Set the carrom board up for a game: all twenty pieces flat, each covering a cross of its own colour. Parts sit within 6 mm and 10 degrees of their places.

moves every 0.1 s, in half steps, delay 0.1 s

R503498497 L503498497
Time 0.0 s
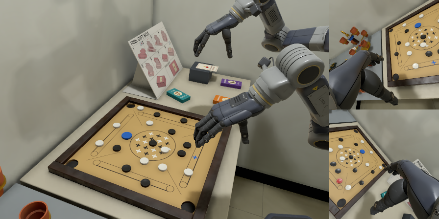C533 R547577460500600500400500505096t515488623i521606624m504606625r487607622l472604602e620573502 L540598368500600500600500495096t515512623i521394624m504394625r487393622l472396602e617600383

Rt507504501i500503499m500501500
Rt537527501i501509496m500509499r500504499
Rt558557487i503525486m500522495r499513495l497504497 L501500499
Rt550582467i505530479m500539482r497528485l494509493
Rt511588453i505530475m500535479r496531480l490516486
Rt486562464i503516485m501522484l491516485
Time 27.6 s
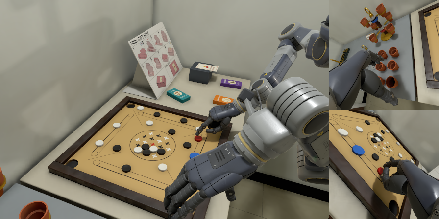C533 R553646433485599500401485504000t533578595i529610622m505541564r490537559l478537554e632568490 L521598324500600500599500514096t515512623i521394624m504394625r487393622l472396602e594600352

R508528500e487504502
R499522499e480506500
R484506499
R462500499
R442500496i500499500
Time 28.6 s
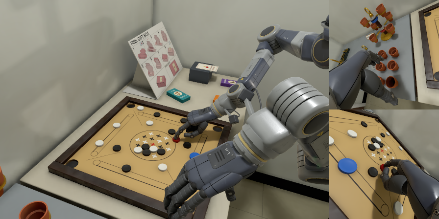C533 R531651431485599500401485504000t533578595i529611621m505541564r490537559l478537554e607570488 L521598324500600500599500514096t515512623i521394624m504394625r487393622l472396602e594600352

R435500478e433502474
R449500481e449502478
R463500483e460502481
R476500488i500498501
R487500493
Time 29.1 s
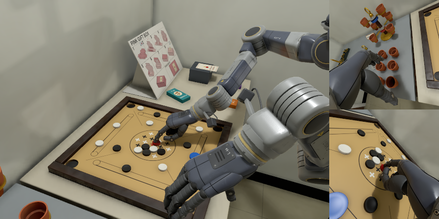C533 R513650425484599500401484504000t533578595i529610621m505541564r490537559l478537554e590571481 L521598324500600500599500514096t515512623i521394624m504394625r487393622l472396602e594600352

R496500499
hold
Ri500497501
hold
R501500499
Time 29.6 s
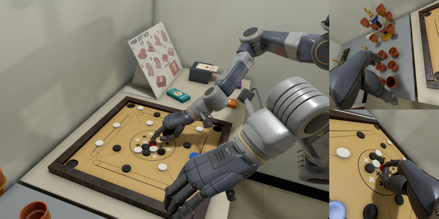C533 R511650425484599500401484504000t533578595i529610621m505541564r490537559l478537554e590571481 L521598324500600500599500514096t515512623i521394624m504394625r487393622l472396602e594600352

R496490499
R494480500
R506480508i499500500
R521484521i500502499
R546490542e546478525
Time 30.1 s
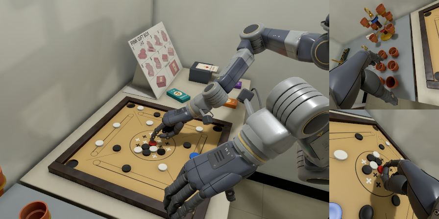C533 R512647427485599500401485504000t533578595i528609622m505541564r490537559l478537554e591567482 L521598324500600500599500514096t515512623i521394624m504394625r487393622l472396602e594600352

R561492557
R564494560
R561498555
R546500539
R527500521
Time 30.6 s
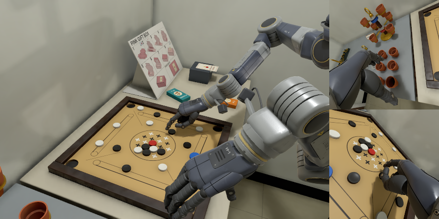C533 R527646441484599500401484504000t533578595i529610621m505541564r490537559l478537554e608563489 L521598324500600500599500514096t515512623i521394624m504394625r487393622l472396602e594600352

R511500508
R504498501
hold
hold
hold
hold
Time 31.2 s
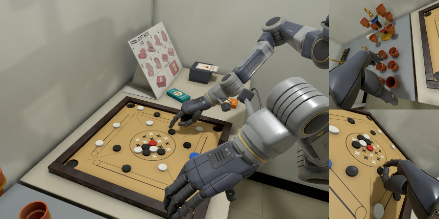C533 R529646443485599500401485504000t533578595i529610621m505541564r490537559l478537554e613562490 L521598324500600500599500514096t515512623i521394624m504394625r487393622l472396602e594600352

R506516500
R508530497
R504522490e496524496
R494506480e479514493
R483500461e459512491
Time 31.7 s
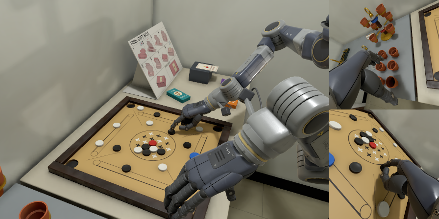C533 R529650442484599500401484504000t533578595i529611621m505541564r490537559l478537554e614567489 L521598324500600500599500514096t515512623i521394624m504394625r487393622l472396602e594600352

R474500444
R471500435
R472500437i500498501
R475500445
R480500458
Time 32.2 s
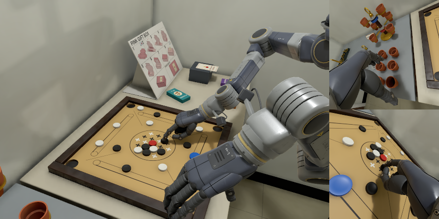C533 R521651426484599500401484504000t533578595i529611621m505541564r490537559l478537554e598574484 L521598324500600500599500514096t515512623i521394624m504394625r487393622l472396602e594600352

R488500472e467506485
R494500483
R499500493
Ri500497501
hold
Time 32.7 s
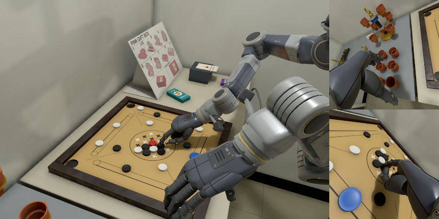C533 R519650422484599500401484504000t533578595i529610621m505541564r490537559l478537554e594575482 L521598324500600500599500514096t515512623i521394624m504394625r487393622l472396602e594600352

hold
R496490499
R490480496
R493480485i500499501
R501484467i500501500
R508488438i500502499e460516472
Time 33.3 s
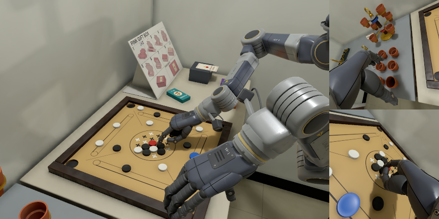C533 R517647420485599500401485504000t533578595i529608622m505541564r490537559l478537554e592573481 L521598324500600500599500514096t515512623i521394624m504394625r487393622l472396602e594600352

R510492415e446526458
R508496409e443532450
R508498418e449530450
R506498442
R505498463
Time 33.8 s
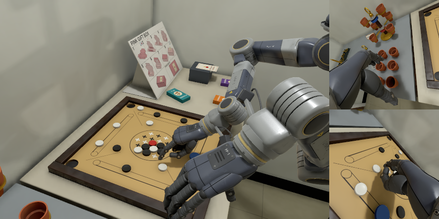C533 R519646398485599500401485504000t533578595i529610621m505541564r490537559l478537554e578581469 L521598323500600500599500514096t515512623i521394624m504394625r487393622l472396602e594600352

hold
R503498494
hold
hold
R507516499
R508530500
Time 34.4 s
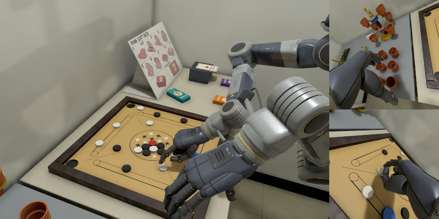C533 R519647395484599500401484504000t533578595i529610621m505541564r490537559l478537554e578582468 L521598324500600500599500514096t515512623i521394624m504394625r487393622l472396602e594600352

R503522508
R495508520
R486500534e509480517
R479500547e510472521
R476500547i500498501
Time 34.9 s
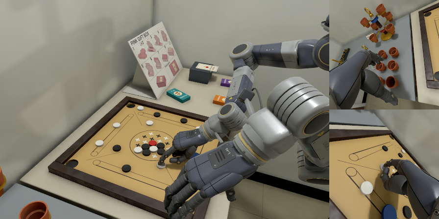C533 R518650400484599500401484503000t533578595i529611621m505541564r490537559l478537554e580582470 L521598324500600500599500514096t515512623i521394624m504394625r487393622l472396602e594600352

R481500540
R489500526
R494500514
R499500507i499497501
hold
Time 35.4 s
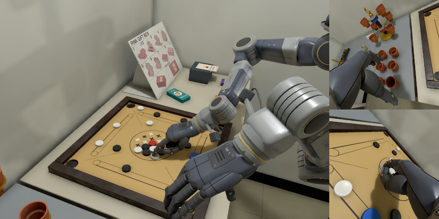C533 R514651409484599500401484504000t533578595i530611621m505541564r490537559l478537554e583578474 L521598324500600500599500514096t515512623i521394624m504394625r487393622l472396602e594600352

hold
Ri499497501
R501498499
R496490499
R491480497
R503480491i500500501
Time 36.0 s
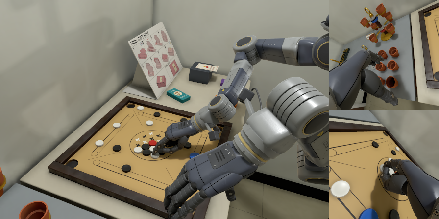C533 R513650410484599500401484504000t533578595i528608622m505541564r490537559l478537554e583578475 L521598324500600500599500514096t515512623i521394624m504394625r487393622l472396602e594600352

R522484483i500502500
R546488470e497508494
R566492455e496516490
R576496448e494528483
R580500447e493534479
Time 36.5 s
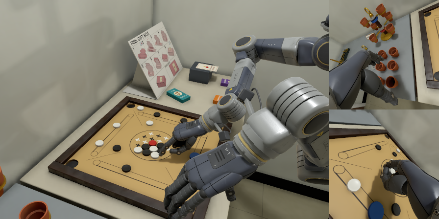C533 R521646403484599500401484504000t533578595i528610622m505541564r490537559l478537554e582578474 L521598324500600500599500514096t515512623i521394624m504394625r487393622l472396602e594600352

R573500451
R562498460
R545498471
R528500480
R513500490
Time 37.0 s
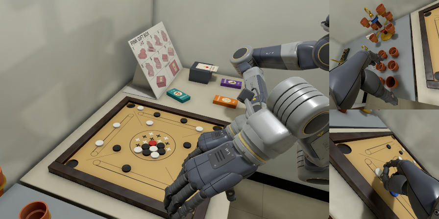C533 R539646392484599500401484504000t533578595i528610622m505541564r490537559l478537554e581588468 L521598324500600500599500514096t515512623i521394624m504394625r487393622l472396602e594600352

hold
hold
R507516499
R510530498e501508496
R504522507
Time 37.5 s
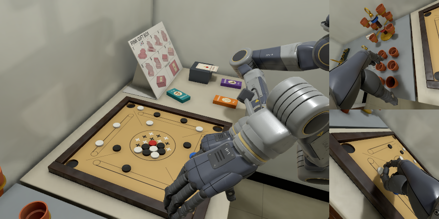C533 R541649391485599500401485504000t533578595i528610622m505541564r490537559l478537554e581589467 L521598324500600500599500514096t515512623i521394624m504394625r487393622l472396602e594600352

R495508517
R483502534i501501499
R475500551
R470500568i500499500e529454542
R468500575i499498501e532448542
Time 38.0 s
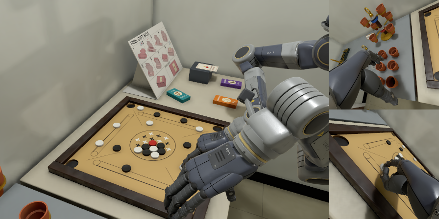C533 R536651400484599500401484503000t533578595i530612620m505541564r490537559l478537554e587582475 L521598324500600500599500514096t515512623i521394624m504394625r487393622l472396602e594600352

R470500571i499497501e527450535
R472500560
R474500544i499497501
R476500533
R483500523
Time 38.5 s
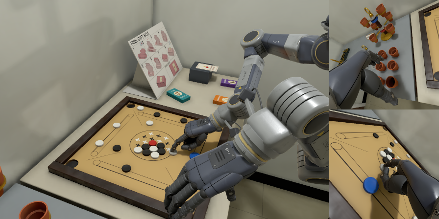C533 R528651416484599500401484503000t533578595i529610621m505541564r490537559l478537554e593572482 L521598324500600500599500514096t515512623i521394624m504394625r487393622l472396602e594600352

R490500513
Ri499497501
hold
hold
hold
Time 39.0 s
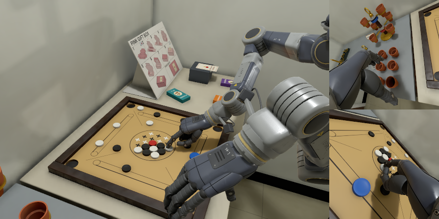C533 R526650419484599500401484503000t533578595i529610621m505541564r490537559l478537554e593571482 L521598324500600500599500514096t515512623i521394624m504394625r487393622l472396602e594600352

R497490497i499497502
R494480500
R511480503i500499501
R535484507i501502499e520486511
R561488515e543488519
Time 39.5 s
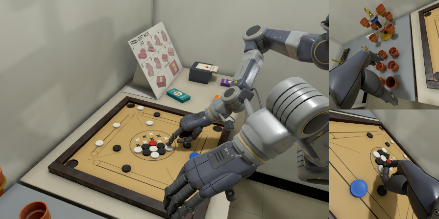C533 R528647420485599500401485504000t533578595i528608622m505541564r490537559l478537554e595568484 L521598324500600500599500514096t515512623i521394624m504394625r487393622l472396602e594600352

R577492519e561492523
R567496515e555498518
R544498509e534498508
R520500503
hold
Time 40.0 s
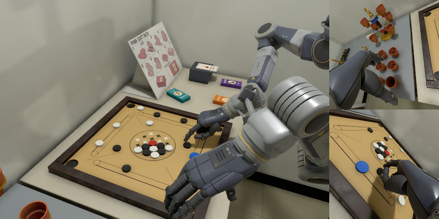C533 R542646424484599500401484504000t533578595i529610622m505541564r490537559l478537554e607567488 L521598324500600500599500514096t515512623i521394624m504394625r487393622l472396602e594600352

hold
hold
R507516499
R510530498
R501522501
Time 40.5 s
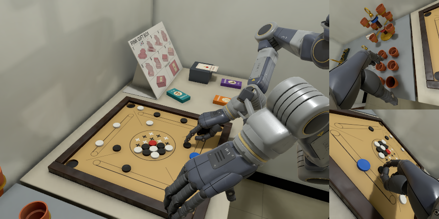C533 R543650424485599500401485504000t533578595i529610622m505541564r490537559l478537554e608570488 L521598324500600500599500514096t515512623i521394624m504394625r487393622l472396602e594600352

R489506506
R472500512
R458502515
R449500512e460482492
R448500508
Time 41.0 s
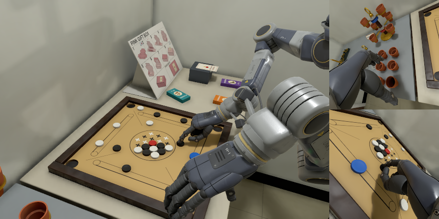C533 R534651427484599500401484504000t533578595i529611621m505541564r490537559l478537554e603568487 L521598324500600500599500514096t515512623i521394624m504394625r487393622l472396602e594600352

R455500503
R467500496i499498501
R480500495
R489500494
R496500496i500497501
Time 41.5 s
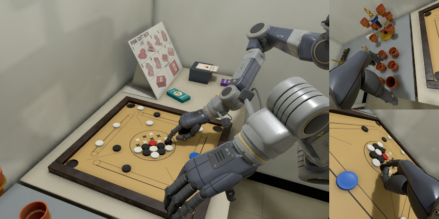C533 R525650427484599500401484504000t533578595i528611621m505541564r490537559l478537554e598567485 L521598324500600500599500514096t515512623i521394624m504394625r487393622l472396602e594600352

hold
hold
hold
R497490497
R492480500
R487480510i500499500
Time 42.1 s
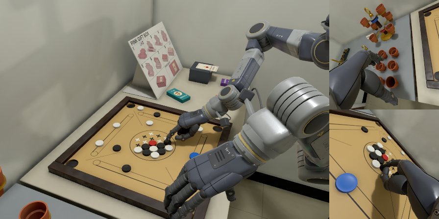C533 R524649427484599500401484504000t533578595i529609622m505541564r490537559l478537554e596565485 L521598324500600500599500514096t515512623i521394624m504394625r487393622l472396602e594600352

R485484524i500501499
R474488547e500466503
R464492565e500460503
R458496577i500501500e497464500
R457498578e497468500
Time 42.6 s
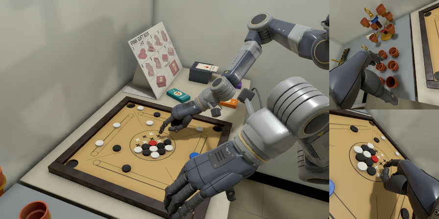C533 R516646439485599500401485504000t533578595i529609621m505541564r490537559l478537554e596556486 L521598324500600500599500514096t515512623i521394624m504394625r487393622l472396602e594600352

R460498573e490472496
R465496564e484472493
R476498544e489486494
R486496526e494494497
R496498510e494498497
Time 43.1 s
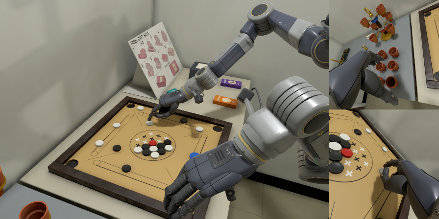C533 R507646455485599500401485504000t533578595i529610621m505541564r490537559l478537554e594551485 L521598324500600500599500514096t515512623i521394624m504394625r487393622l472396602e594600352

Re494496497
hold
hold
R508516497
R513530496
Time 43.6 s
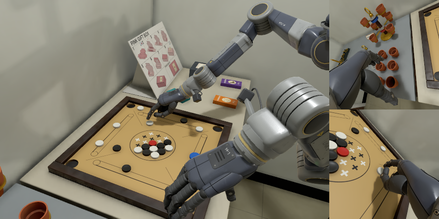C533 R506646456485599500401485504000t533578595i529610621m505541564r490537559l478537554e594550485 L521598324500600500599500514096t515512623i521394624m504394625r487393622l472396602e594600352

R511522491
R510506482
R515500464
R522500449
R526500436
